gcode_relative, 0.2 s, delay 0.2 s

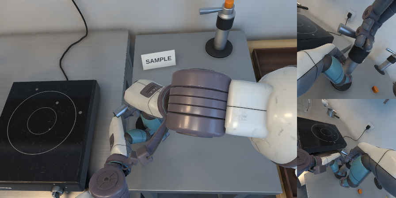R 730 336 190, 1 0 -100, 79 61 0, 64, tips 21 15 153, 29 100 154, 6 98 154. L 803 350 56, 57 -65 -50, -76 -65 0, 36, tips 23 -30 153, 30 -86 155, 6 -87 155. Camera 488 292 703, 51 7 -86, -1 -100 -9

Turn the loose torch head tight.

T1 G91 G1 X29.0 Y-0.1 Z-0.1 A0.1 B0.2 C4.3 S66.5
T1 M100 (middle) 0.0 1.6 0.6
T2 G91 G1 X0.1 Y-0.2 Z0.0 A0.0 B0.0 C0.0 S21.4
